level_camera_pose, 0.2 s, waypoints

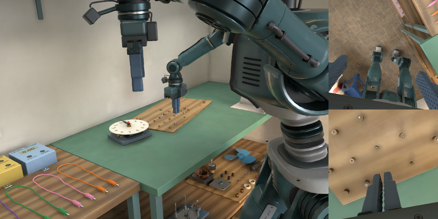R 29 509 1489, -1 100 1, 66 -1 75, 5. L -63 161 694, 0 100 0, -3 0 100, 110. Base. Camera 571, -2 32 95, 100 5 0
R507627622499600501566499575005 L484540424500600500497500600110 B500500500

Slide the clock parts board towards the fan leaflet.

R510627611500600500566500575002
